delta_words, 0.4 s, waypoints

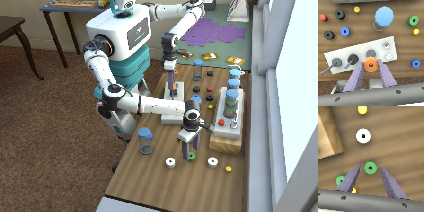R 80 898 696, 0 100 0, -66 0 -75, 64. L 13 772 1042, 0 100 0, -19 0 -98, 41. Base. Camera 946, -5 66 75, 100 7 0

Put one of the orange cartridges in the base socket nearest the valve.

R right 1 down 14 away 1 L down 55 close 10 B500500500
